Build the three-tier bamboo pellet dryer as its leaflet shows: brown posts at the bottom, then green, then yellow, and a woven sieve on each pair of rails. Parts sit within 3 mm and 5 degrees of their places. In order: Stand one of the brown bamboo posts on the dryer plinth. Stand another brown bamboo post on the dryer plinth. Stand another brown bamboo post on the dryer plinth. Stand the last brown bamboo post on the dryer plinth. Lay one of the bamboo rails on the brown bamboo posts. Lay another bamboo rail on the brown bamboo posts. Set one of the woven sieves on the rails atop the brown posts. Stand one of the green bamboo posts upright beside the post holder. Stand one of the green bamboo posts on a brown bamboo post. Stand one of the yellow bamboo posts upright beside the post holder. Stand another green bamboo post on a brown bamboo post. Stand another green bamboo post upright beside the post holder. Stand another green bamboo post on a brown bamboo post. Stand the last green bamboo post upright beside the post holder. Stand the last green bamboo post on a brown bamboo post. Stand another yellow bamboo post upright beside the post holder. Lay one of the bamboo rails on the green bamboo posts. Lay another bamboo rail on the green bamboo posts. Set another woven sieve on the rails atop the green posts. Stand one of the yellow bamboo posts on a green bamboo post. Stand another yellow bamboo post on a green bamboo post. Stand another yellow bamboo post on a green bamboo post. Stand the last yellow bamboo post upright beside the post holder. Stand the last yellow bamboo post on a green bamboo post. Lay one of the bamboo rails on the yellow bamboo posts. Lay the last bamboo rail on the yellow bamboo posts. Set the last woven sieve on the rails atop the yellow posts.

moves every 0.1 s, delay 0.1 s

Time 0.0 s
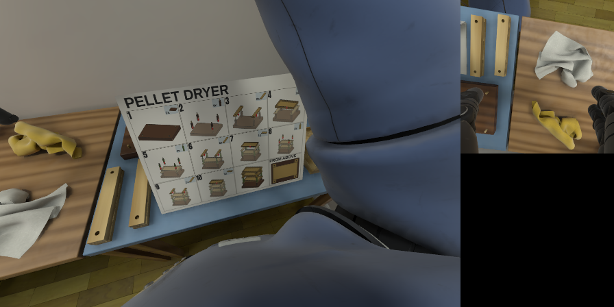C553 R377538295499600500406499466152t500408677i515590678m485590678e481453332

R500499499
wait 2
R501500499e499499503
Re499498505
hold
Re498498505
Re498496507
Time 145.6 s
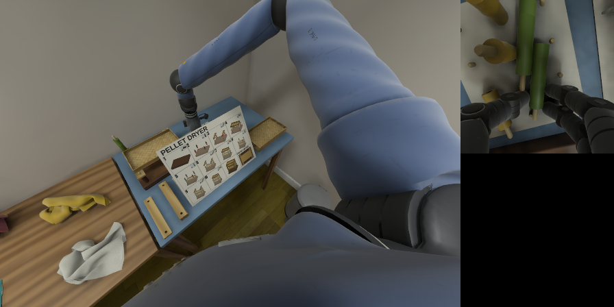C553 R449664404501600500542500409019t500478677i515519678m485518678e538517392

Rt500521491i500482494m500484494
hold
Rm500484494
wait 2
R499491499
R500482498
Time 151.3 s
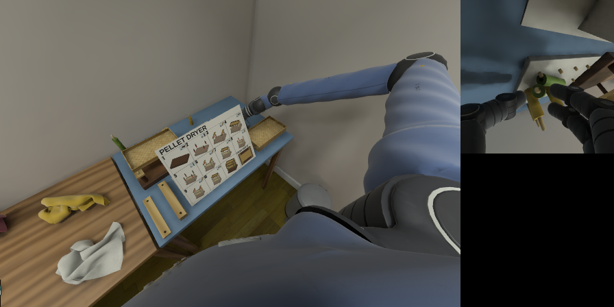C553 R483657423420560501464454419033t500472676i515527678m485528678e635553368

R491508498500500500500
R496503499
R499499499
hold
R499499499t500505500i500495500m500496500
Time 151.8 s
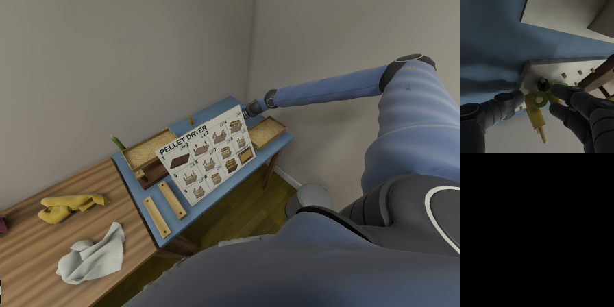C553 R480660423420560501464454419037t500470677i515528678m485529678e631556370

hold
R499499499t500505500i500495500m500496500
Rt500501500i500499500m500496500
Rt500500499m500496501
Ri500501500m500496501
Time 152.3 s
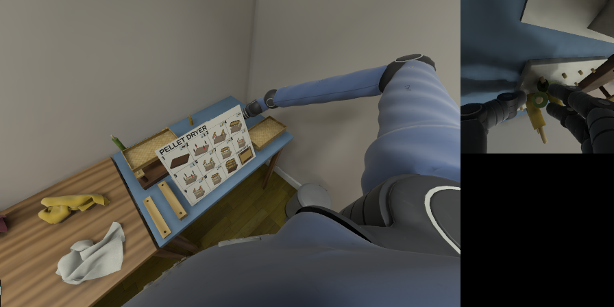C553 R480661423420560501464454419029t500473677i515525678m485525678e631556370

Rm500495500
Rm500494499
Rt500502500i500497499m500497499
Rt500505499i500495499m500497499
Rm500498499
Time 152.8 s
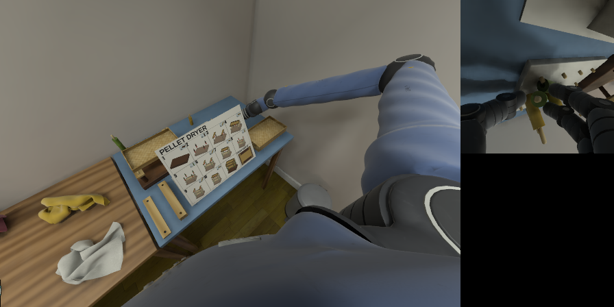C553 R480661423420560501464454419027t500473676i515525678m485520678e631556370

Ri500496499m500497499
hold
Ri500496499m500497499
Rm500497499
hold
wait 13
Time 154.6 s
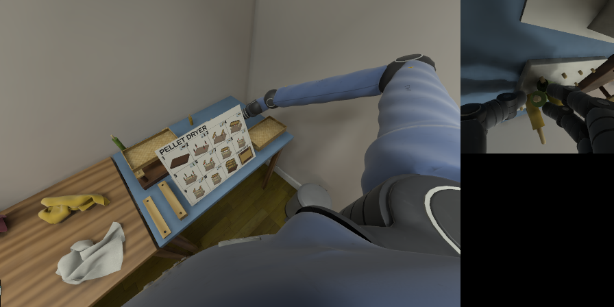C553 R480661423420560501464454419025t500473676i515523678m485518678e631556370

hold
hold
hold
hold
hold
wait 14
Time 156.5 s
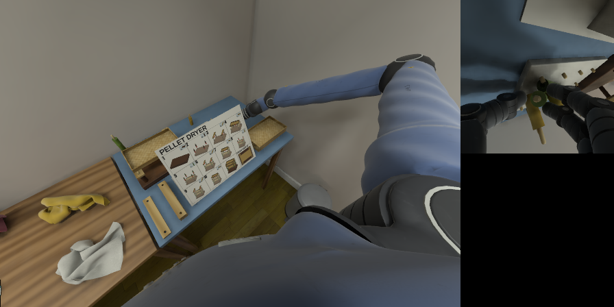C553 R480661423420560501464454419025t500473676i515523678m485518678e631556370

hold
hold
hold
hold
hold
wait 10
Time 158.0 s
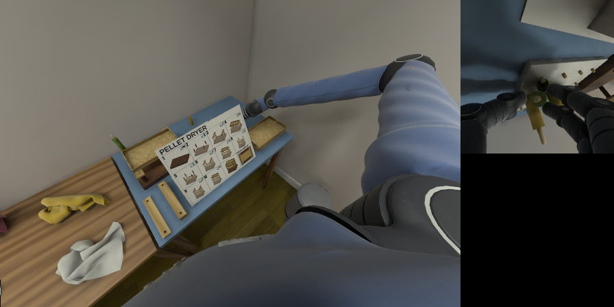C553 R480661423420560501464454419025t500473676i515523678m485518678e631556370

hold
hold
hold
hold
hold
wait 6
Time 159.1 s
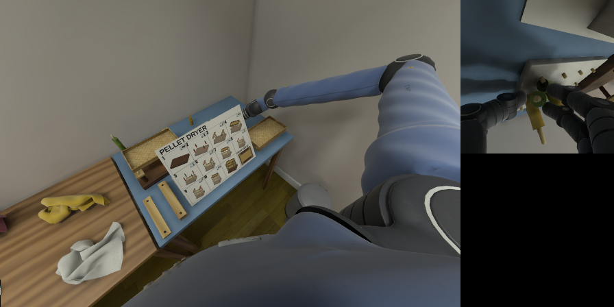C553 R480661423420560501464454419025t500473676i515523678m485518678e631556370

hold
hold
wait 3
R499498498i500497499
R500497498t500503500i500499500m500501500
R500496498t500501500i500502500m500506500
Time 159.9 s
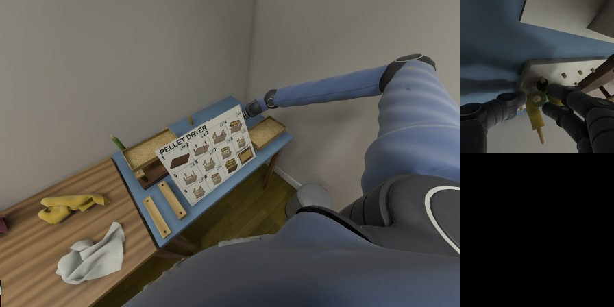C553 R480660423420560501464454419023t500475676i515522678m485518678e631556370

R501496498t500497501i500504501m500508501
hold
hold
Rt500504500i500495500m500495500
Rt500505500
Rt500505500i500494500
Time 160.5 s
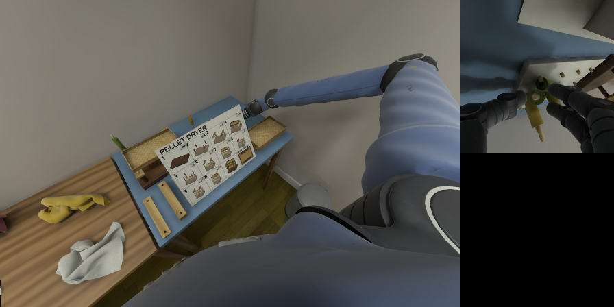C553 R480660423420560501464454419028t500474677i515525678m485525678e632555370

Rt500505500i500494500m500495500
Rt500505500i500494500m500495500
Rt500505500i500500499m500495500
Rt500499500i500501499m500495500
Rt500504499i500495499m500497499
